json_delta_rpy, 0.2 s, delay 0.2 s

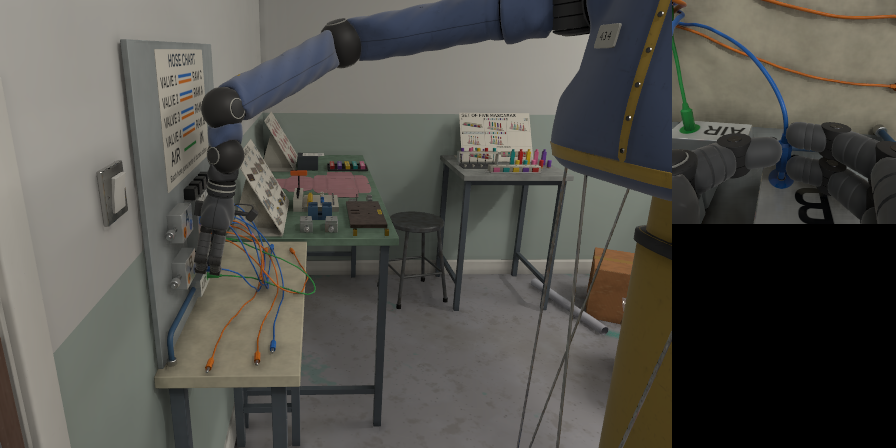R 891 -334 137, 18 -3 -98, 19 98 0, 3, tips 0 -13 160, 15 11 160, -15 13 162. Base. Camera 870 772 606, -22 -92 -32, -97 23 1

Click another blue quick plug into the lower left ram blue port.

{"arm": {"position": {"x": 1.0, "y": -0.1, "z": 0.1}, "grip": 0.00, "thumb": {"thumb_x": 0.0, "thumb_y": 2.6, "thumb_z": -1.9}, "index": {"index_x": 0.0, "index_y": -2.4, "index_z": -1.4}, "middle": {"middle_x": 0.0, "middle_y": -2.4, "middle_z": -1.5}}}
